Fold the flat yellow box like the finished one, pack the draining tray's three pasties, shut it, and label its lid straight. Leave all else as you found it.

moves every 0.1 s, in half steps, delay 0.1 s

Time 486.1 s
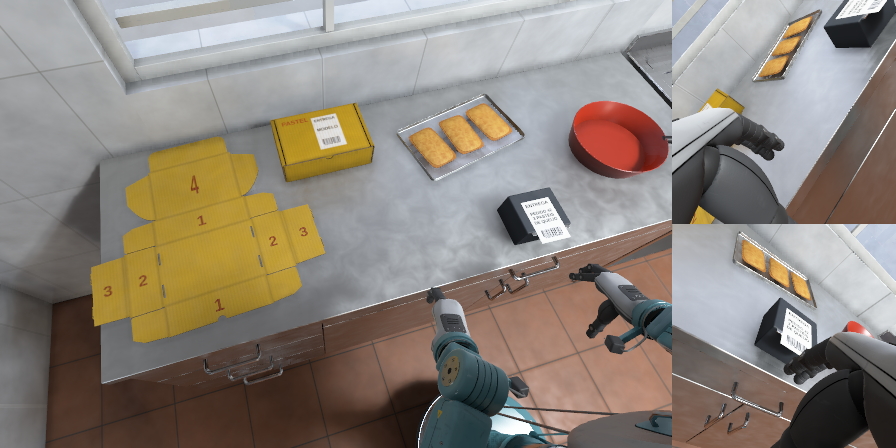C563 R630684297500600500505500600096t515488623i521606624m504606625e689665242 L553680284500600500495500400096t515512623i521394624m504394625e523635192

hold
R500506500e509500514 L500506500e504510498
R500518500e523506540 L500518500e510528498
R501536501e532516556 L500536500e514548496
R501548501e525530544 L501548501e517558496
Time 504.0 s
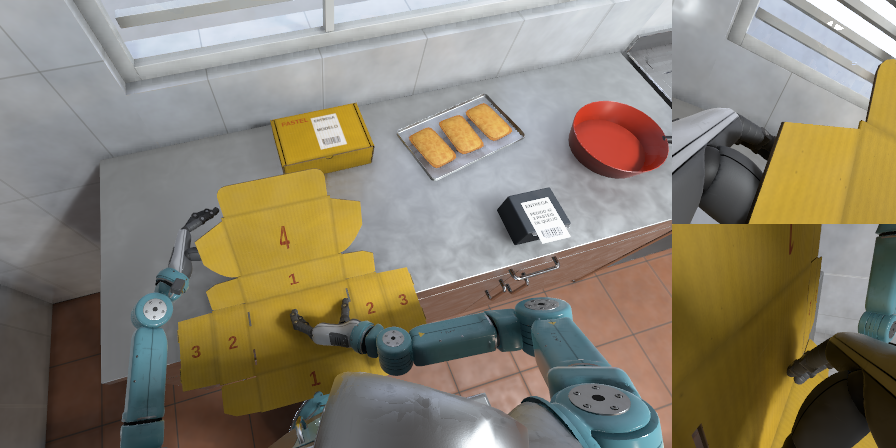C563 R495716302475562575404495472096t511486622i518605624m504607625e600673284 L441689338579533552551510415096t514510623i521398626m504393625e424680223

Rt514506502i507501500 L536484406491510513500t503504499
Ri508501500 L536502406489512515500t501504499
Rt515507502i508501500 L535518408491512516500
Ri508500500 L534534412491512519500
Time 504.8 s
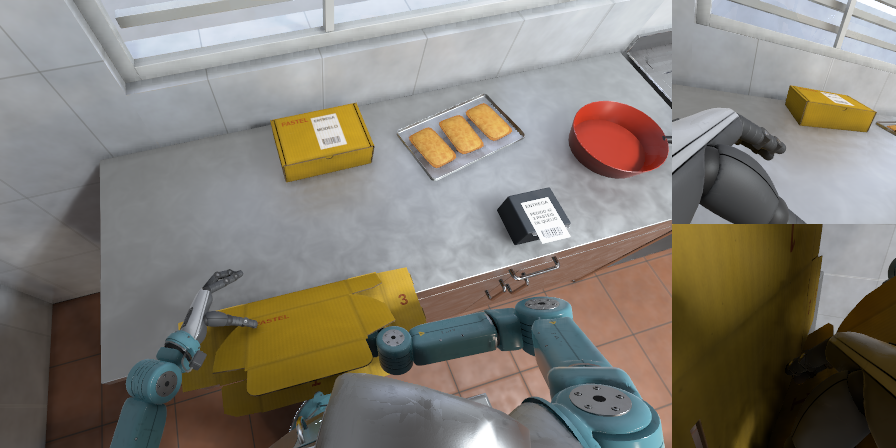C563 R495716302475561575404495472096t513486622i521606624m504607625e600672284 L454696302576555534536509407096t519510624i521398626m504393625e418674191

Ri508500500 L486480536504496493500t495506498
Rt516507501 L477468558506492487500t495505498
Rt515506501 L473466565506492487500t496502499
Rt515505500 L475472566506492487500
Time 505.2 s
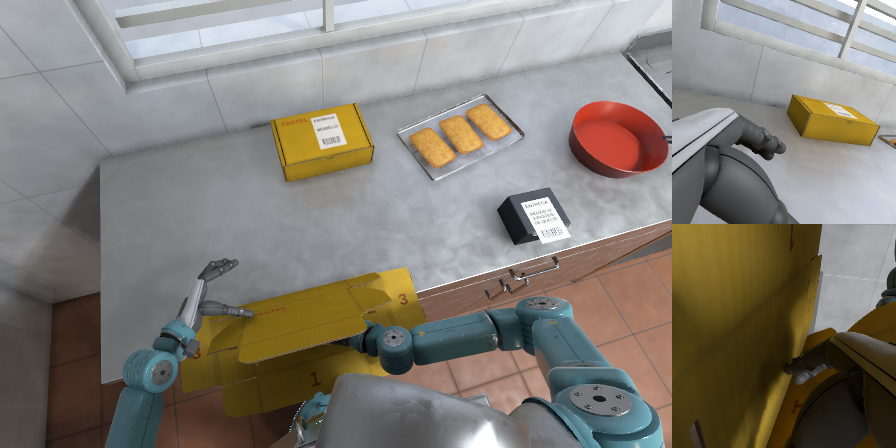C563 R495716302475561575404495472096t514486622i521606624m504607625e600672284 L451691310578549539540509409096t515515622i521398626m504393625e418676196

Ri507499500 L475478569506492487500t498500500
Rt514505501 L475488569506492487500
Rt510505501 L475496566508492488500t500499500
L476504562507492490500t501499500
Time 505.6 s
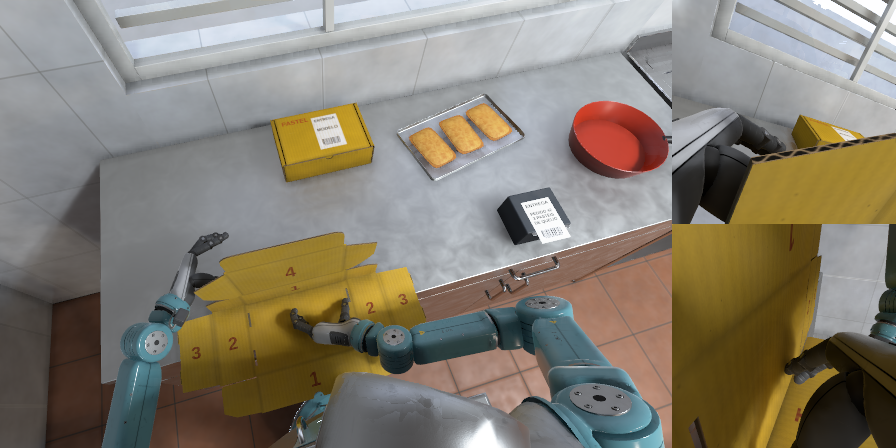C563 R495716302474561575404495471096t514486622i521605624m504607625e600672284 L446687324580540545545509411096t512514622i521398626m504393625e418678208

Rt507506501 L479508559505492491500t502499500
Rt506506501 L484508545504494493500t502499501
L491504522t502499501
Rt502506502
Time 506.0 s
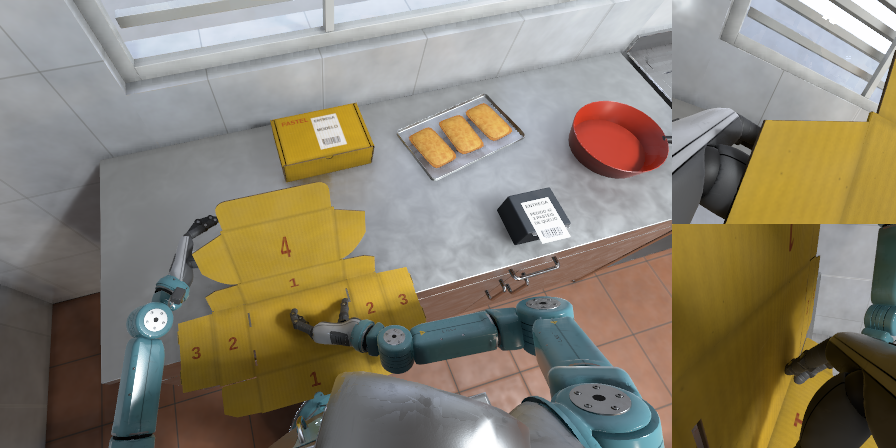C563 R495716302474562574404494472096t512487621i521605624m504607625e600672284 L442688335580533550550510414096t514513623i521398626m504393625e420679218

Rt507505502
hold
L499502501
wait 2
Ri508500499
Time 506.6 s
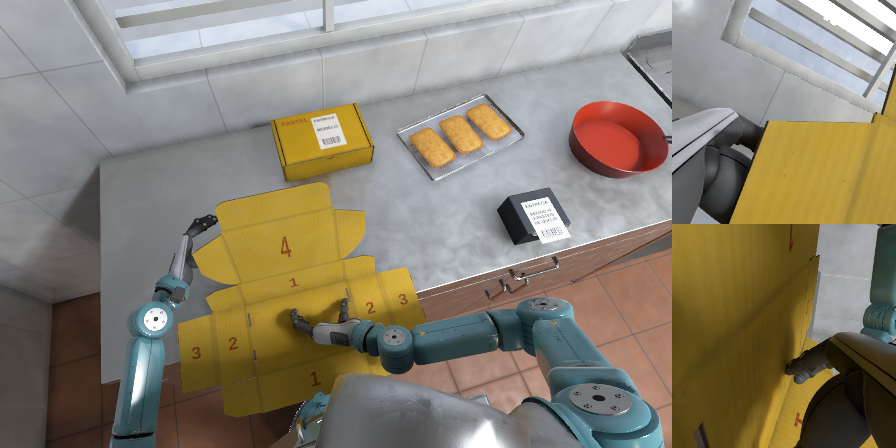C563 R495716302474562574404494472096t511487621i521606624m504607625e600672284 L442688335580534550550510414096t515512623i521398626m504393625e421679218

Ri508501499
Ri508501499
Ri508502499
Ri508502498
Ri508503498
hold
Ri509503498
Ri509504498
Ri509504498
hold
Ri509505497
R503520497
Ri509505497
Ri509505497
Ri509505497
Ri509505497 Lt500499500
Ri509505497
Ri509506497
hold
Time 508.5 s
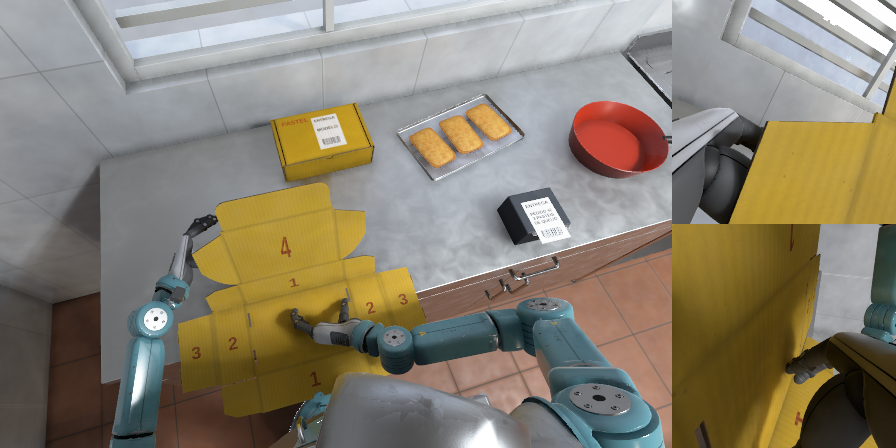C563 R495716302475562575404494472096t511488622i521607624m504607625e600672284 L442688335580534550550510414096t515511623i521398625m504393625e421679218

Rt508504501 Lt500501499
Ri510506497
Lt501500499
Lt501498500
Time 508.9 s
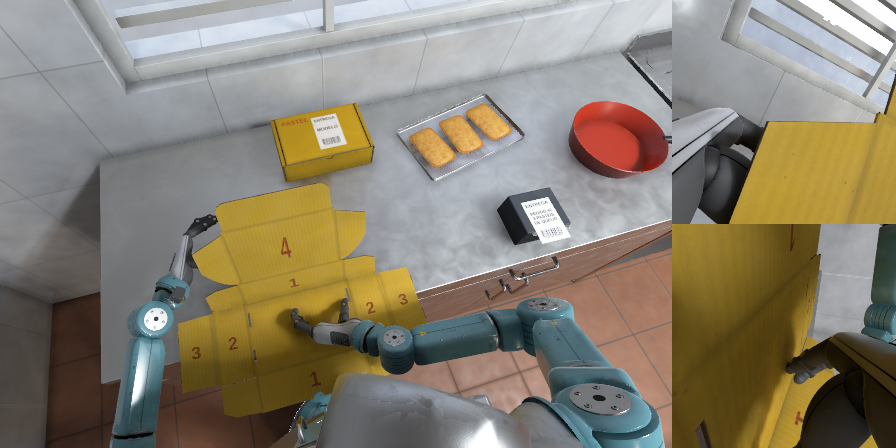C563 R495716302475562575404494472096t511489621i521607623m504607625e600672284 L442688335580534550550510414096t515511622i521398625m504393625e421679218

Lt501498501
Lt501497501
Ri510506497 Lt500500501
Lt499502500
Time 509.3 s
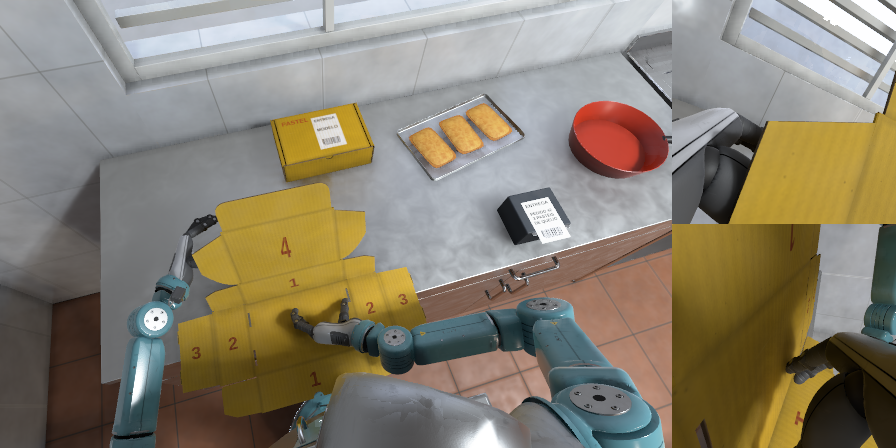C563 R495716302475562575404494472096t512489621i521607623m504607625e600672284 L442688335580534550550510414096t516508623i521398625m504393625e421679218

hold
Lt499503500
hold
hold
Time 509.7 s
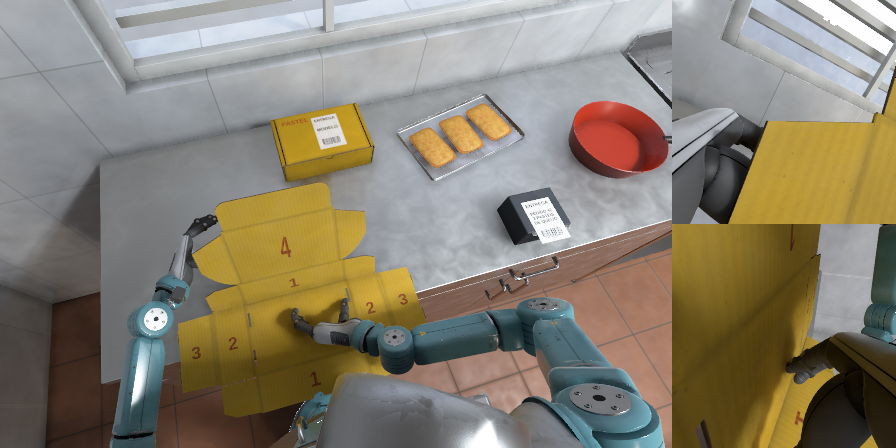C563 R495716302475561575404494472096t512489621i521608623m504607625e600672284 L442688335580534550550510414096t515512623i521398625m504393625e421679218

hold
R500502497497502494500 L457506499e494496503
R496486499494504495500 L416510500
R478484507488500492500 L395510499501502499500
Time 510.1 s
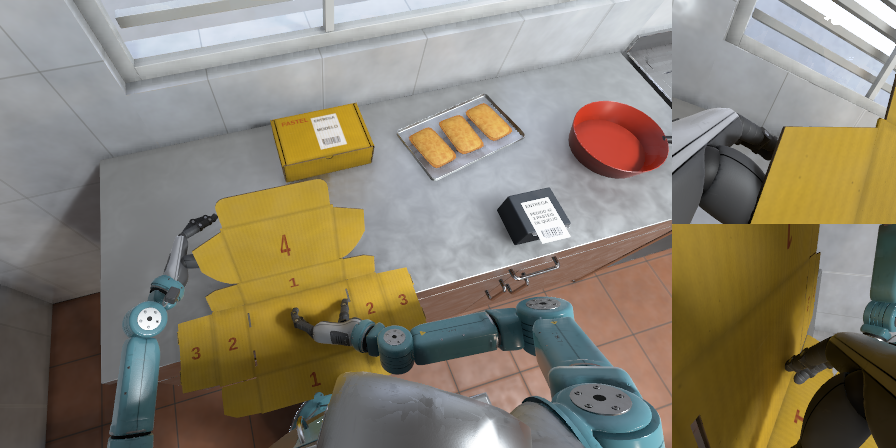C563 R495715302476563574404495474096t515490622i525609623m504607625e600672284 L437688335580534550550510414096t515512623i521398625m504393625e420679218

R460490518480496490500t500500501i505504497 L399508498
R448496528474496490500t498497501i502504498 L409508493502502504500
R445500531471496490500t496496500i494500500 L423508484501502511500
R452502532477496493500t499497500i492499501 L457508461497502527500
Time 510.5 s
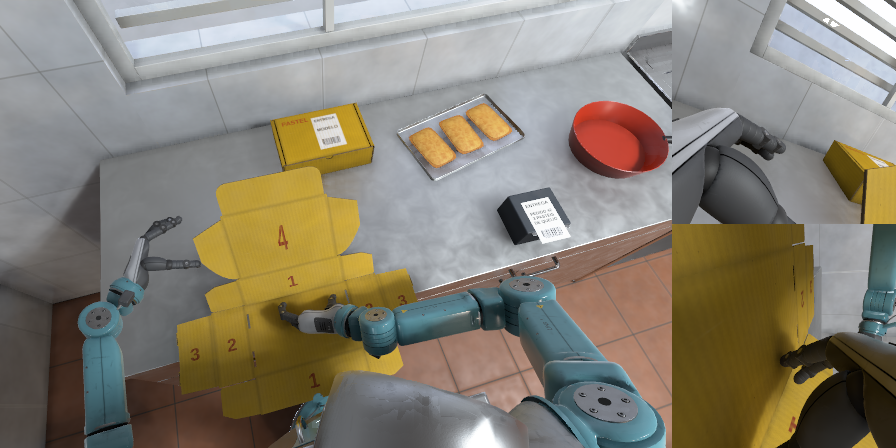C563 R487714306479574564404497473096t517490623i531609623m504607625e592669292 L417690333580534549548511413096t515512623i521398625m504393625e416676222

R462504533484496497500t499498500i492498501 L496506439495502544500
R476502529491498498500i496499500 L523506424494504557500
R487500526i498498501e483480519 L534504418495506563500
R491500524500498500500 L540504417495506563500
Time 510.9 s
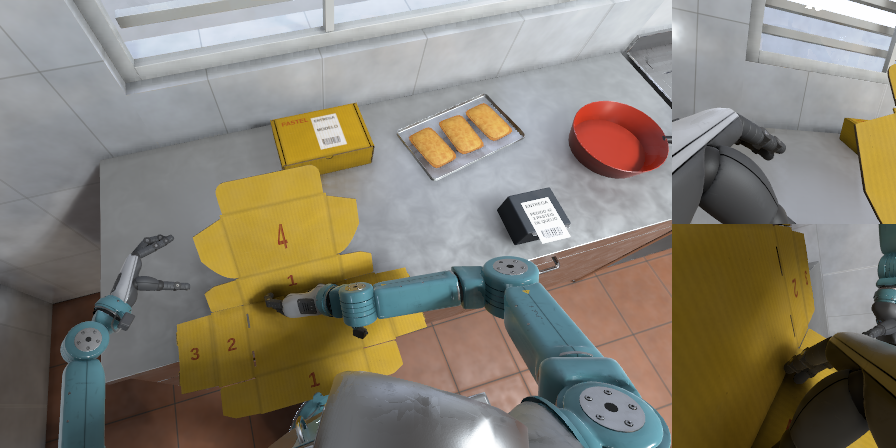C563 R480715312481581556404497471096t516488623i522607624m504607625e583663300 L416692320565560546541523412096t515512623i521398625m504393625e410672210

R493500526 L543506417496506561500e494476414
R494500524t499500500 L543506417496506561500e520496421
R494500522 L543506420496508561500e538506429
R495500514 L543506431496512558500e535504443
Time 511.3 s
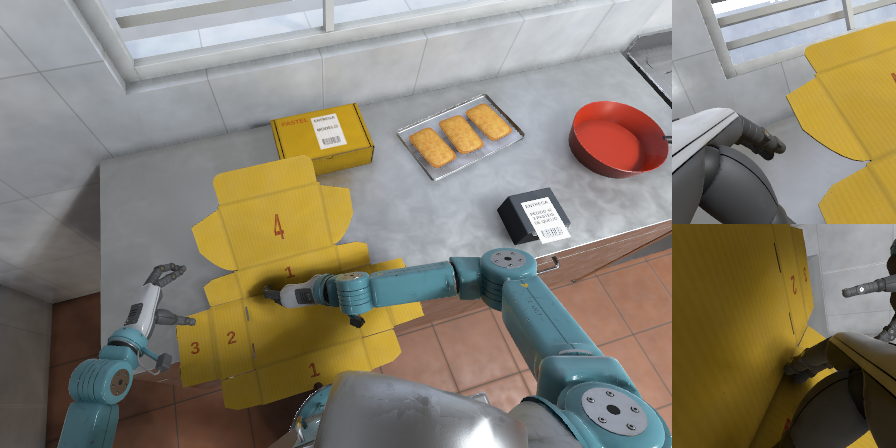C563 R479714317480581555405497470096t516487623i521606624m504607625e581660302 L423695303534585541524535409096t515512623i521398625m504393625e409667191

R501498501 L544508443494516551500
R523488478 L541510461493518537500
R546476455497502503500 L533508479494520524500
R567468442490506508500 L531506487494520519500
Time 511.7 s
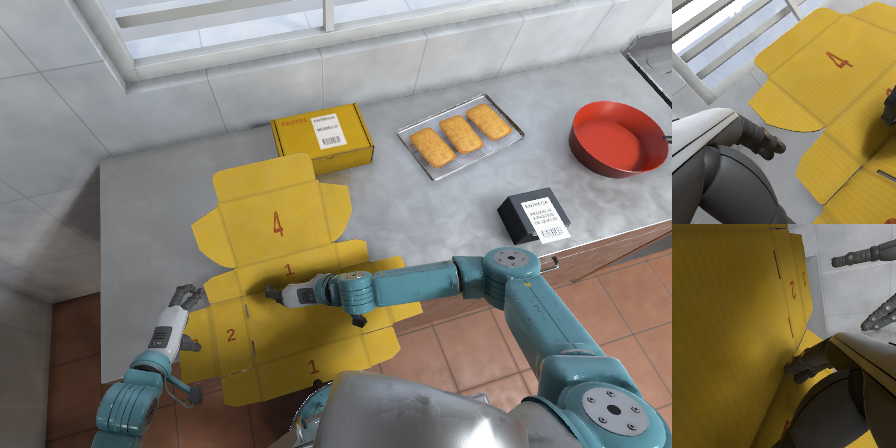C563 R481713315480581555405497470096t515487623i521606624m504607625e582659302 L431696292509593536502536407096t515512623i521398625m504393625e415668181

R579468437485508511500 L535508491492520517500
R585470436482510514500 L550510499488532516500
R585472436482510516500 L564512507485546516500
R581476441478508521500 L573516515482554514500
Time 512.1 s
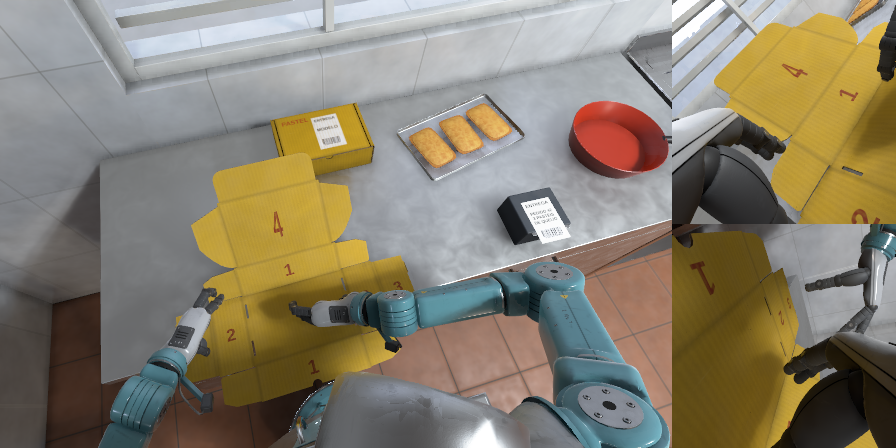C563 R497706302476584548404486477096t515487623i521606624m504607625e600661296 L440698291503596528479528406096t515512623i521398625m504393625e410666185

R579482442476506524500 L576516520479556511500
R579486445476504527500 L578514525478558510500e489512614
R580486448474502528500 L580514524478560510500e510522617
R578488449474502528500 L582514526479560508500
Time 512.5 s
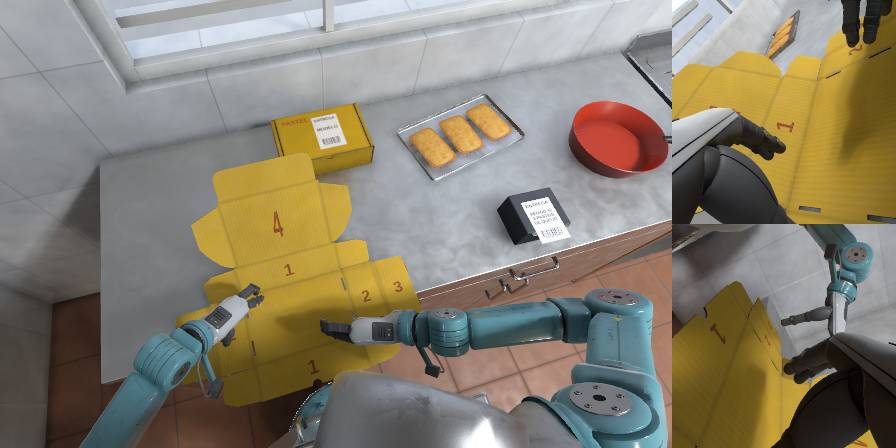C563 R514702289462586535407466485096t515487623i521606624m504607625e622657283 L456702294503599512441512420096t515512623i521398625m504393625e403665205

R573490453476502527500 L576514523479556508500
R548494468484500518500 L549508515487536505500
L519502506496514502500
hold
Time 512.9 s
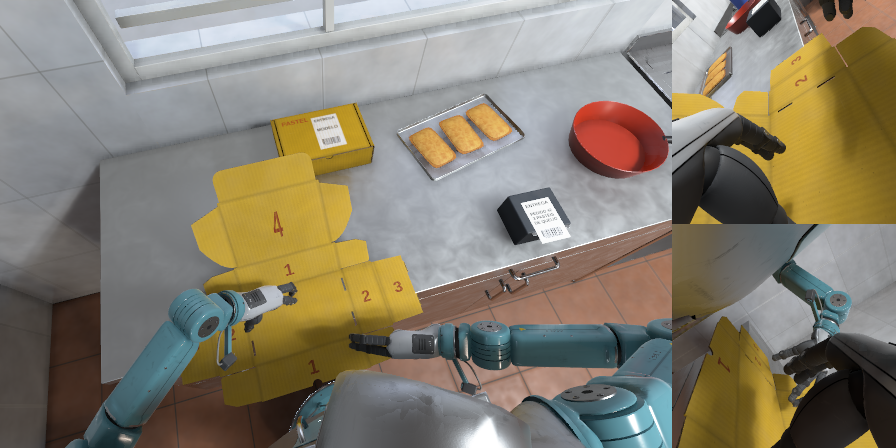C563 R526700281449583523414450492096t515487623i521606624m504607625e638648268 L468704298500600500418500442096t515512623i521398625m504393625e409669227

hold
hold
R507512477496504504500 L504532498500498500500
R511522456493508510500 L505566494500496500500
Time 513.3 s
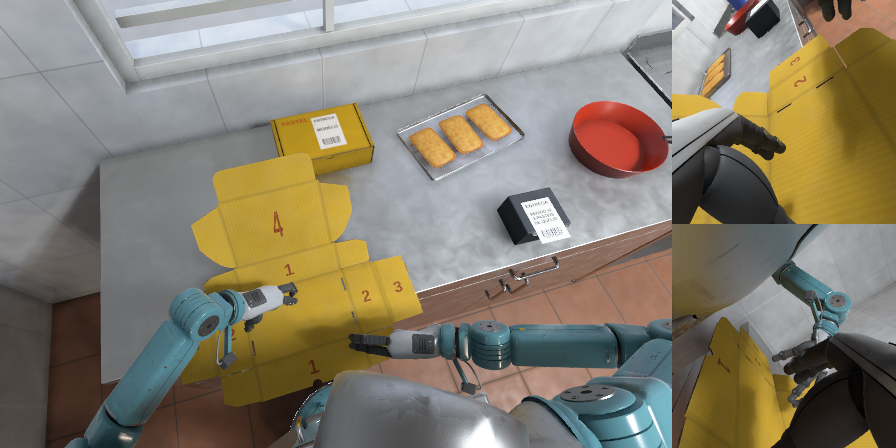C563 R526700281449583523414450492096t515487623i521606624m504607625e638648268 L468705298500600500418500442096t515512623i521398625m504393625e409669227

R512530446491510516500 L505566491
R509532451490514520500 L502542491
R508536456488516522500 L498528496
R509536457487516520500 L495530493
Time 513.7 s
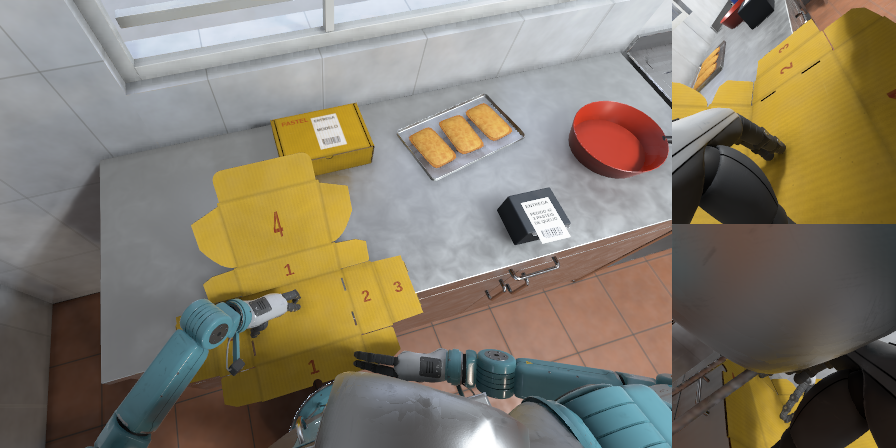C563 R527706270441578522421439503096t515487623i521606624m504607625e639654249 L469715297501600501419501441096t515512623i521398625m504394625e411672224

R509536457487516520500e473522387 L495530493
R506536457488518522500e465520393 Li500495498
R492552461491522519500e445530394
R476572467497528516500e417544395 Lt501498501i501494498m501499502
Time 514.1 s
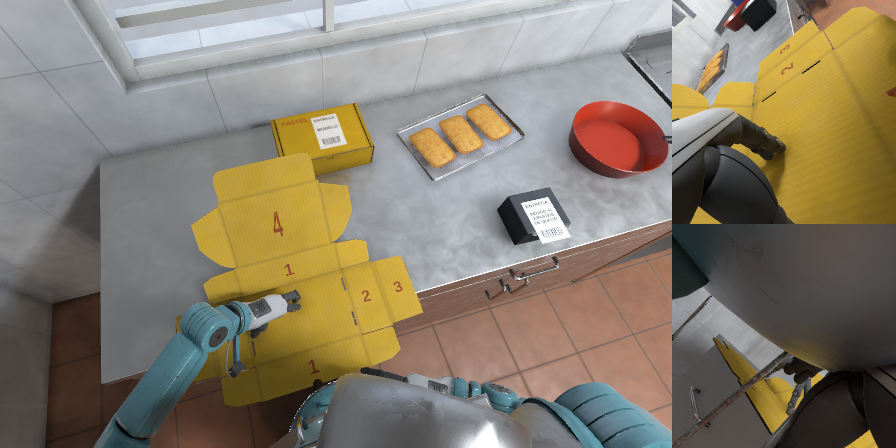C563 R529713261432570523432428517096t515487623i521606624m504607625e634659226 L469716297502600503419503441096t514513623i521398625m504394624e411672222

R463582475499530510500 Li501494498
R460580485500526508500 Li501494498
R455562502500516506500 Li500499500
R450540519 Lm500499502
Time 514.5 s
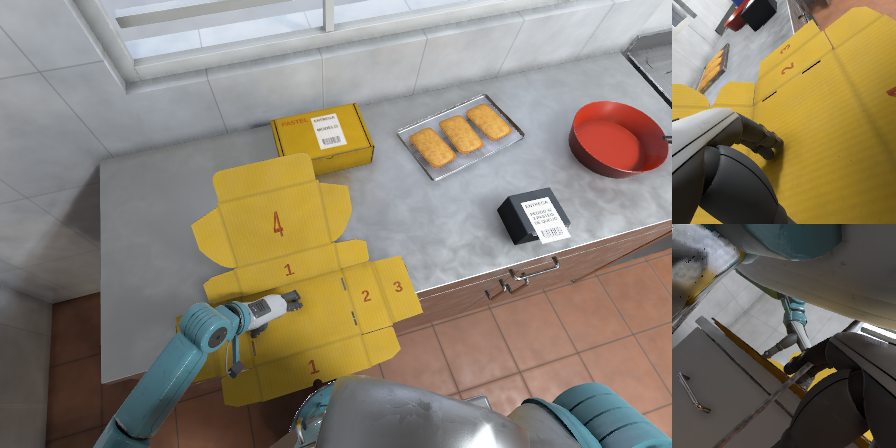C563 R522729257432564536443423530096t515487623i521606624m504607625e615669207 L469716297502600503420503441096t515513623i522392623m504394625e411672222

R455508526 Lt501498501i500502501
R466482523
R473460524m498503500
R480448522 Lt502499500m502500502
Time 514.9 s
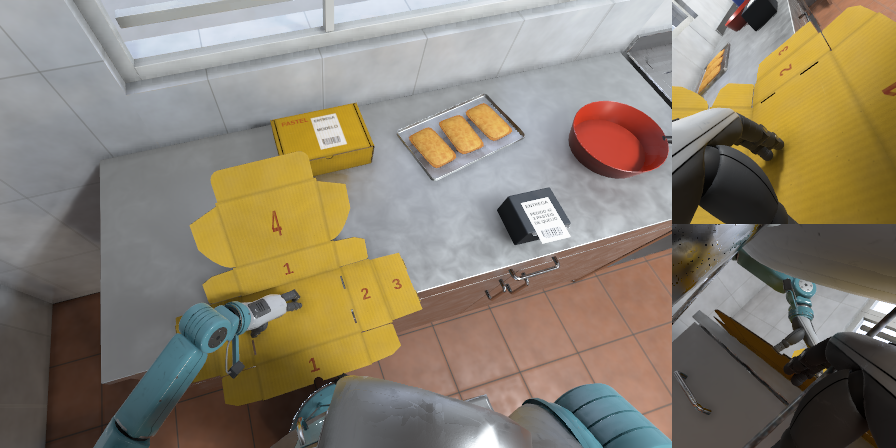C563 R514730260432563537444423530096t515487623i521606624m506602626e607674208 L469715297501600504420503440096t514512623i522394624m502393625e411672222

R484444523497500497500m497507499 L497530492
R486444530m496510498 Lm504501502
R486450539496500496500m496511498 Lt503500500
R485456546m497510498 Lt503501500m505502501
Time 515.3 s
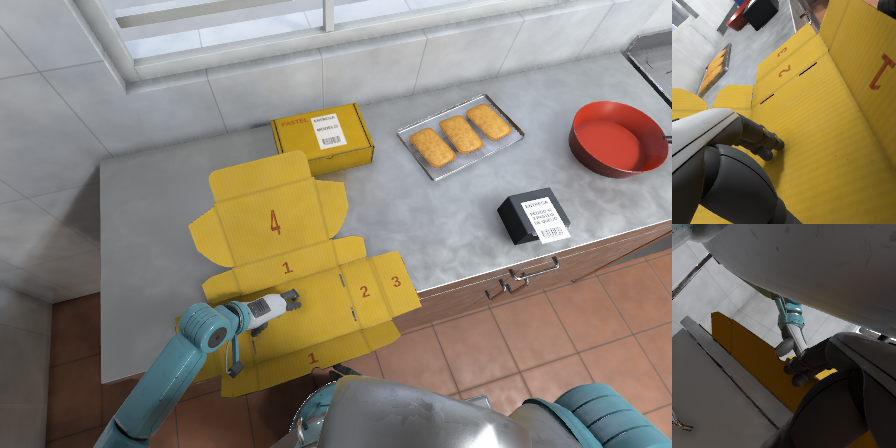C563 R511720264433564537443423530096t515488623i521606624m504603626e611673209 L469715297502600504420504440096t515511623i522394624m502392626e411672222

R484464550497500497500
R484472553498500496500
R484480556m499507498 L499530489m504503501
R484488559497500497500
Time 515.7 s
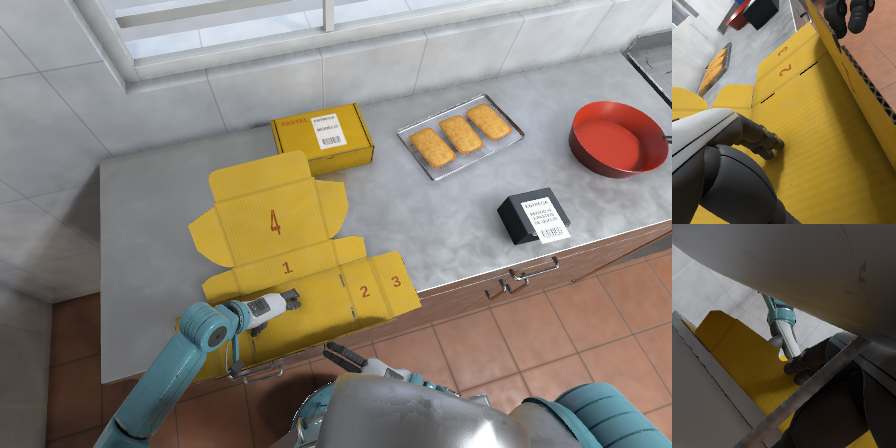C563 R508713275435567536441425531096t515488623i521606624m504605625e613676219 L469715297501600504420504440096t515512623i522394624m503392625e411672222

R486500560 Lt502501499
R486510557497500497500 Lt503501499m505503502
R491510543 Lt504502499
R495504523m498503500 Lt504503499m505503502
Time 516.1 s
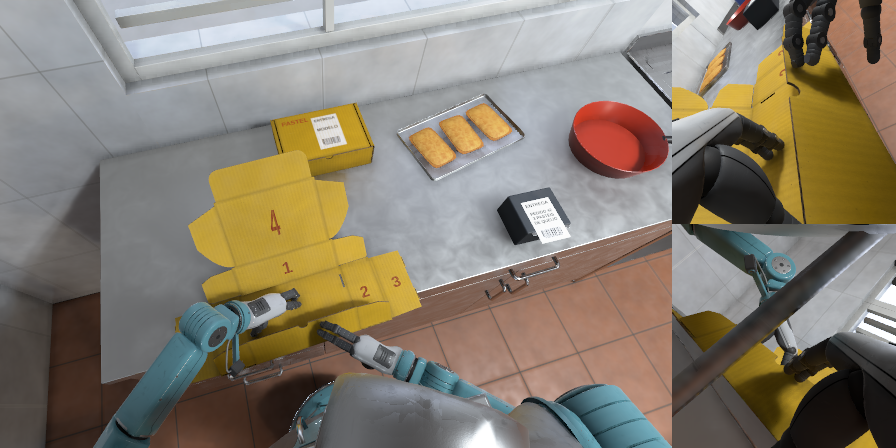C563 R505714284435568535440426532096t515488623i521606624m504610624e612679227 L469716298502600504420504440096t515512622i522394624m503393625e411672222

Lt504505498
Rm498499501 Lt502506498m504503502
Rm498498501 Lm504504502
R500494506499504499500m498497501 Lt503504498
R502468515497508497500m498496501 Lt502503498
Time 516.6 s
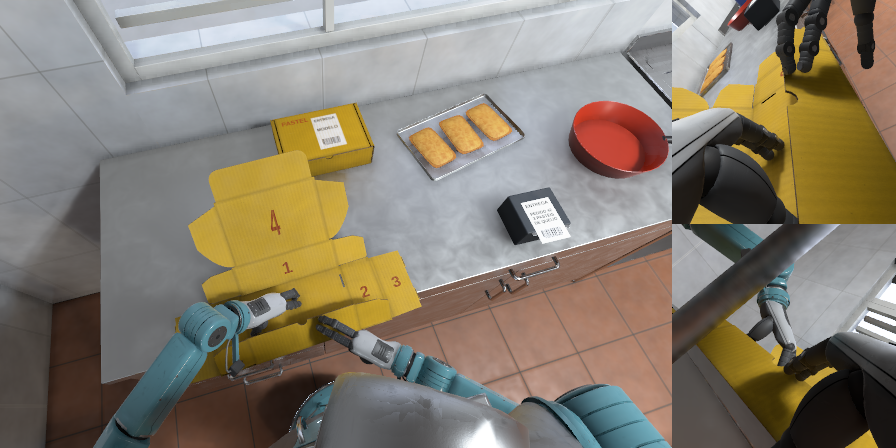C563 R505714286435568535440426532096t515488623i521606624m504611624e611680229 L469716298502600504420504440096t516513622i522394624m504393625e411672222

R504452525494512495500m499495501 Lt502503498
R497470530488516486500 Lt503504498
R490498529482518478500m501498500 Lt502505498
R488512522479516473500m502500500 Lt501504498
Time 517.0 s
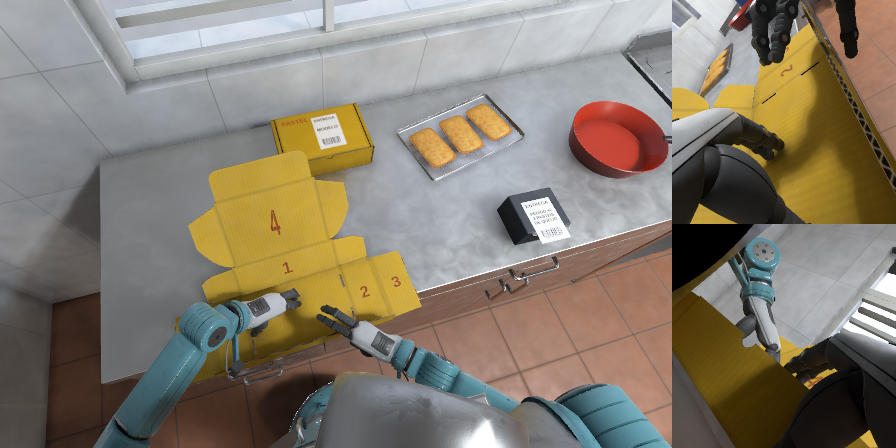C563 R505708291443574537439433542096t515488623i521606624m502606626e609681230 L469716298502600505420505440096t516513621i522394624m504394625e411672222

R492514517479512470500 Lm505503501
R494516516476510470500
R492516512475510472500 Lt500503499
R493518510473510473500
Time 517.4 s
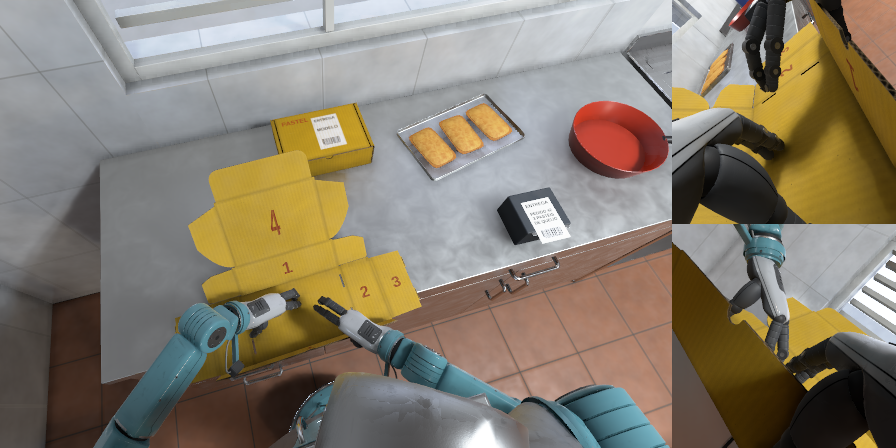C563 R504712294463589528432454557096t515487623i521606624m504607626e602685236 L469716298502600505420505440096t516515620i522394624m504393625e411672222

R495516509473508473500
R498518509473506476500 Lt500502499m504504502
R497520506478506483500t501501500
R501524501488504489500
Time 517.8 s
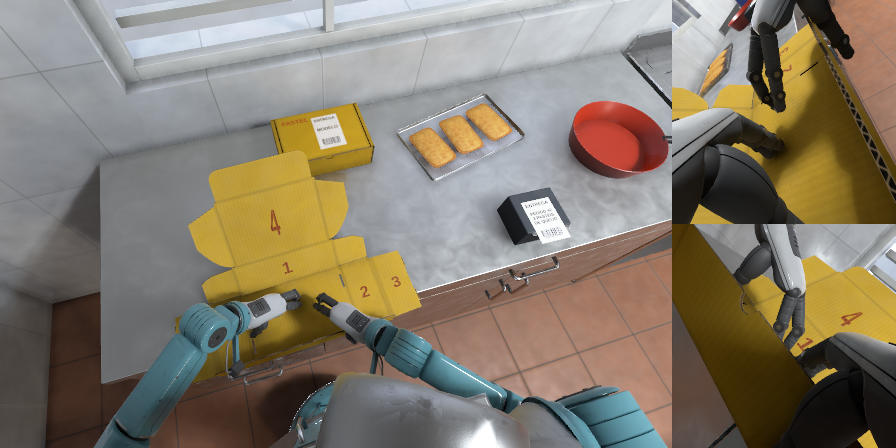C563 R504715295479597514429475566096t515487623i521606624m504607626e596687241 L469716297502600504420505440096t515515620i522394624m506393625e411672222

R504528498 Lm502505503
R507530495499500499500
R507534495 L492518490t501502499m501506503
R504532498t499500500m500496501 L481492488
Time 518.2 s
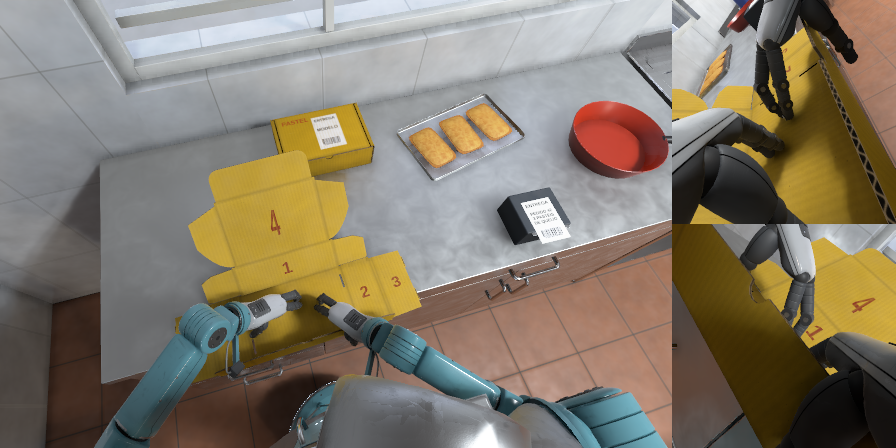C563 R504718294482598511430480568096t516488623i521606624m504609624e594688241 L469716297503600504420505440096t515515620i522394624m506392625e411672222

Rm500494502 L461468486490506505500m500508502
Rm500493503 L430466485494510503500t500499502m499508501
Rm499493503 L405478476497512503500t500497503m498499499
Rm499492504 L392490470499510501500m498496498
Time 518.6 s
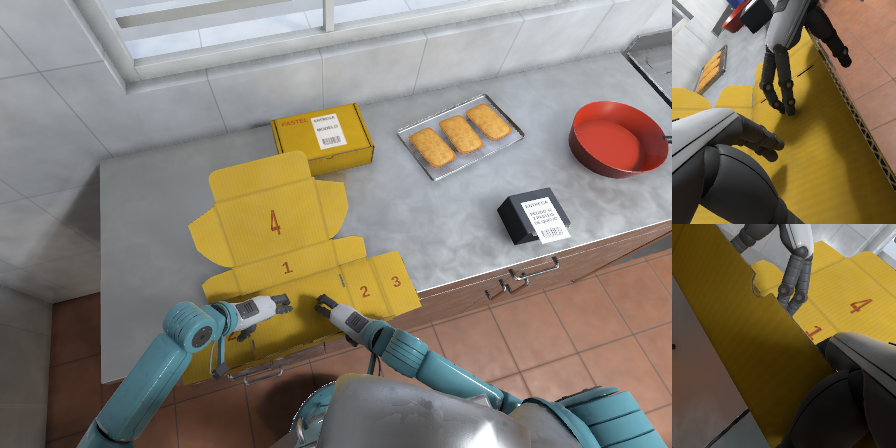C563 R505719294480597513430477568096t515488623i521607624m504611623e596687240 L459711293501600501417501444096t516515621i522394624m506399627e402664218

Rt500500499m499491504 L391494471497510500500
Rm500490504 L394494474497510500500t500499501m499497499
Rt500501500m500490504 L398496478497504497500
Rt500501500i500499500m500489504 L407498486494492495500
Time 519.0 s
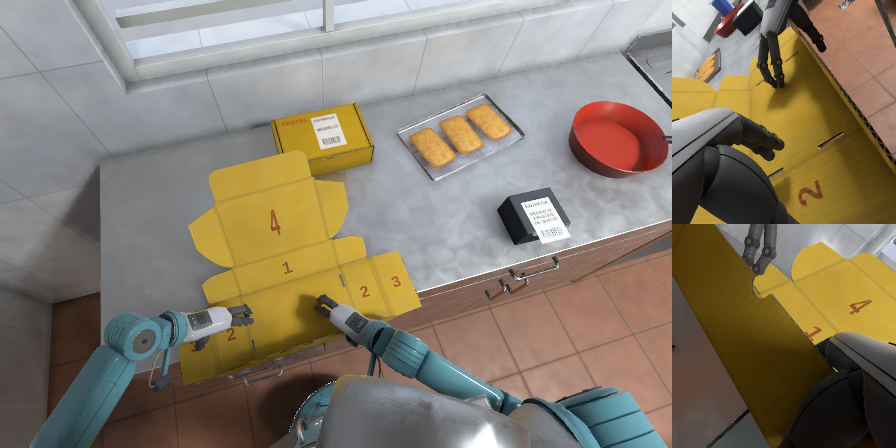C563 R505719294480597513430477568096t515489622i521606624m504610624e596687240 L439709287500600500414500450096t516513623i522394624m504394625e395655211

Rt500503501m500489504 L418502496490482493500
Rt501504501m500488504 L425506505487474494500
Rt501504501i500501500 L428508511487468491500
Rm500487503 L433508517487468491500
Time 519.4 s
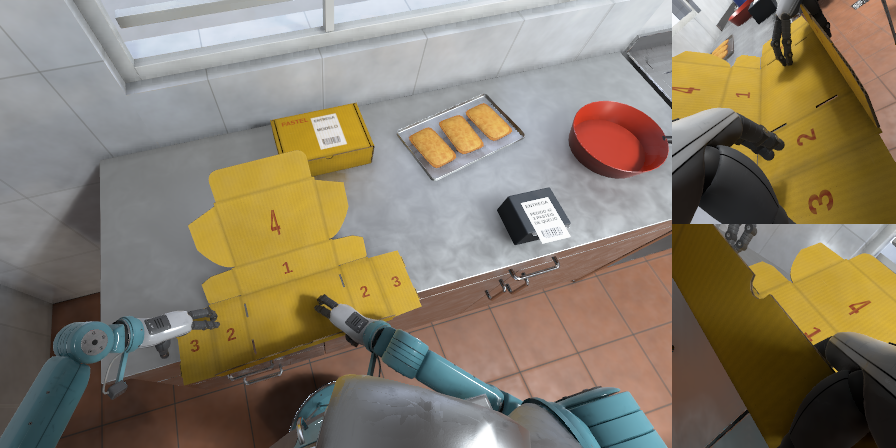C563 R504719294480597514430476568096t515491623i521605624m504609625e596687239 L422709285505600495420501441096t516512623i522394624m504394625e391648207

Rt500501500 L439508531488474492500
Rm500486503 L454506563493484496500
L466508588496492499500
Rm500486503 L474508606
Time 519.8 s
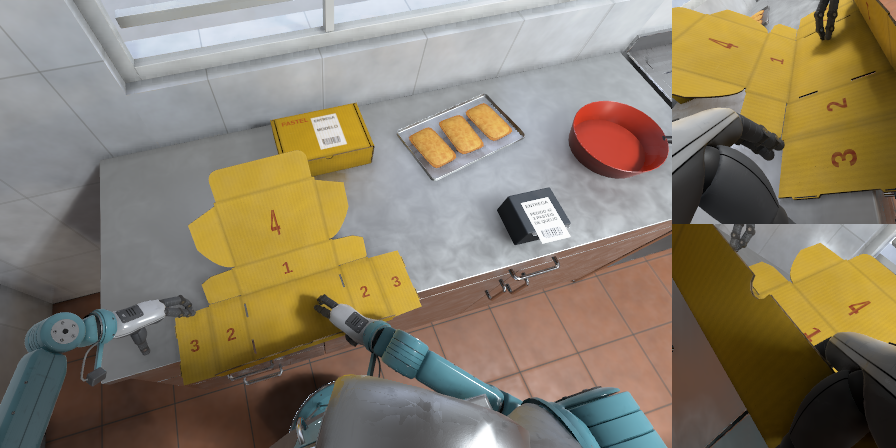C563 R504719294480597514430476567096t516493623i521606624m504609625e596687239 L410710292513599489432501427096t516512623i522394624m504394625e393651213

Rm500485503 L484508604
L510506587
L537504560
Rm499485503 L562502530
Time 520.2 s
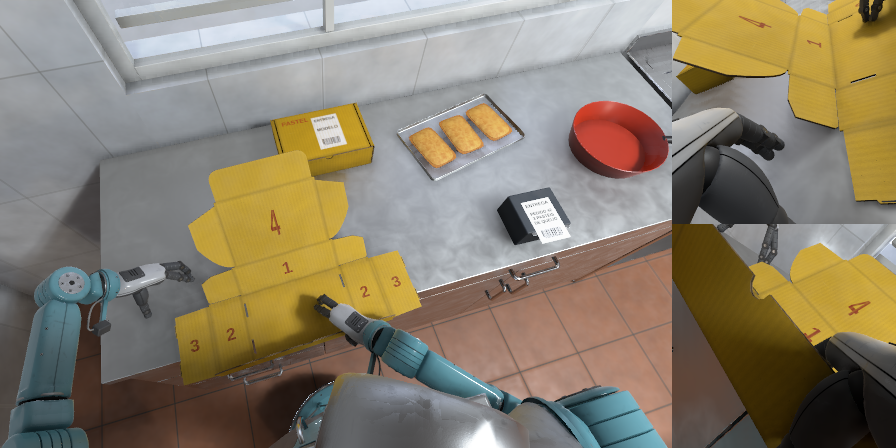C563 R504719294480597514430476567096t516493623i521606624m504608625e596687239 L407711311514598488433500426096t516512623i522394624m504394625e400656234

L569502498503500503500
Rm499484503 L553504456506504505500
L535502432509512508500
L536502430510524509500
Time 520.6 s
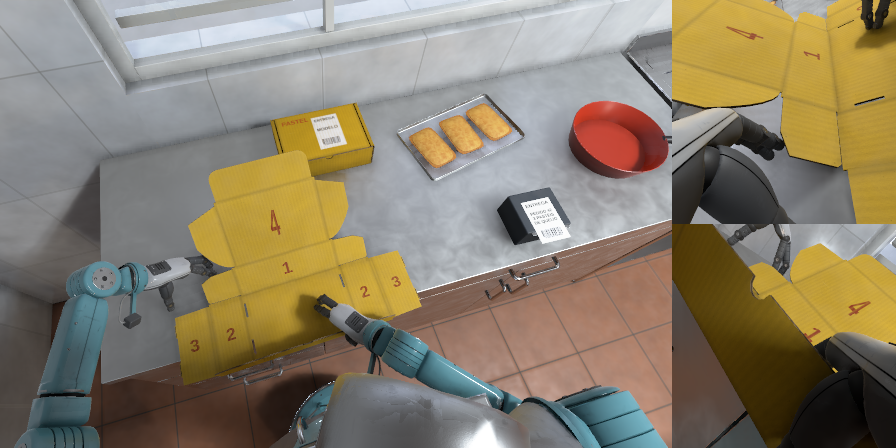C563 R504719294480597514430476567096t516493623i521606624m504608625e596687240 L420711312511599490432500427096t516512623i522394624m504394625e400658231

Rm500483502 L548504441510532509500
L563504454512536508500
L571502470512536508500
Rm500483503 L577502486512536508500
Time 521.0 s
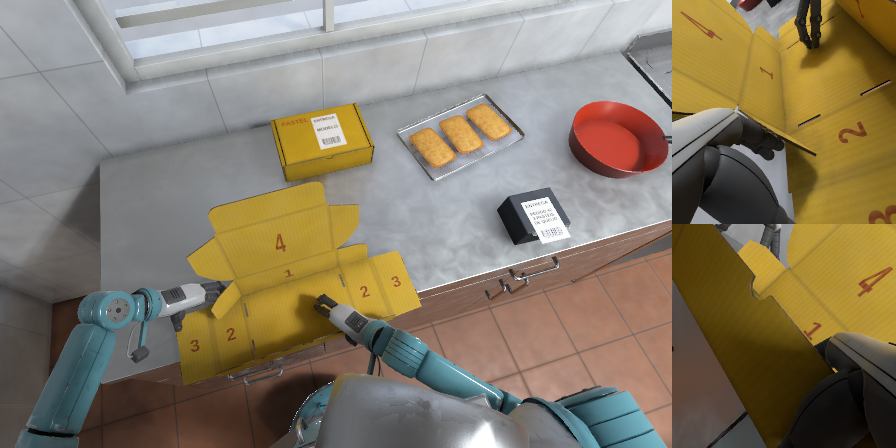C563 R504719294480597514430476567096t516493623i521606624m504608625e596687240 L429711299503600497419500441096t516512623i521394624m504394625e397658219

L578500506515532508500
Rm500482503 L577500532517520508500
L557500535516508506500m500497499
L514500499503502500500m500497499
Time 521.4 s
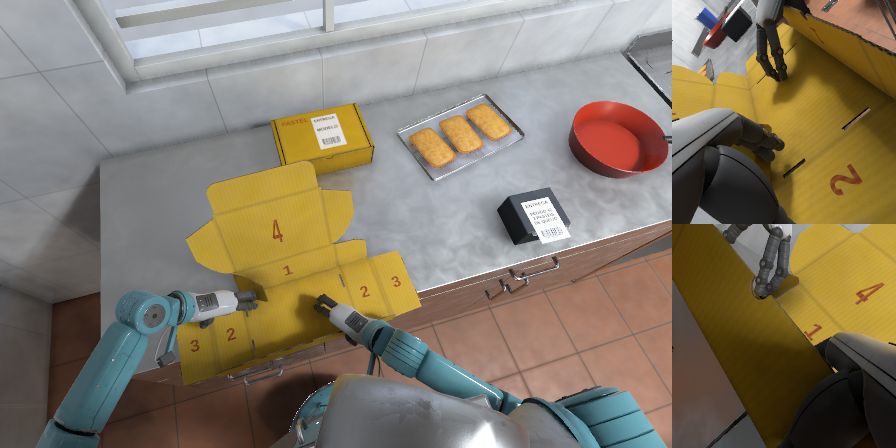C563 R504719294480597514430476567096t516493623i521606624m504608625e595687240 L444711300497600508409500460096t516512623i522394624m504395626e401661223

L470500459490496496500
Rm500481503 L442498439487492494500
L437494432488492495500
L444488425493494496500m500501500
